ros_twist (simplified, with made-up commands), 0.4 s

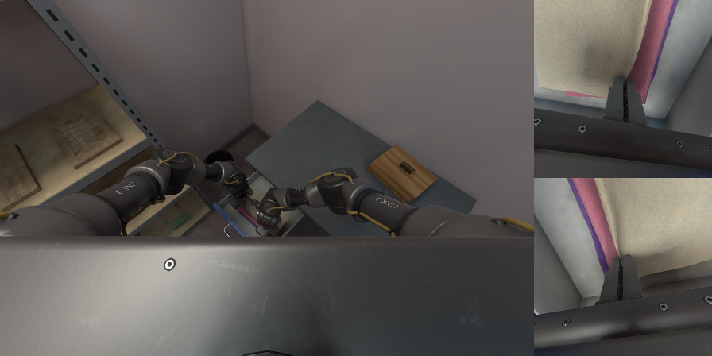R 301 -7 722, 0 0 -100, 71 -71 0, 3. L 428 119 721, 0 0 -100, -71 71 0, 3. Base. Head 0 63. Camera 113 0 1619, 45 0 -89, 0 -100 0

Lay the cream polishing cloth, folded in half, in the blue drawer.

right_twist: {linear: {x: 0.000, y: 0.000, z: 0.000}, angular: {x: 0.00, y: 0.00, z: 0.00}}
right_gripper: {position: 0.016}
left_twist: {linear: {x: 0.000, y: 0.000, z: 0.000}, angular: {x: 0.00, y: 0.00, z: 0.00}}
left_gripper: {position: 0.016}
cmd_vel: {linear: {x: 0.000, y: 0.000}, angular: {z: 0.000}}
head: {pan: 0.00, tilt: 0.00}
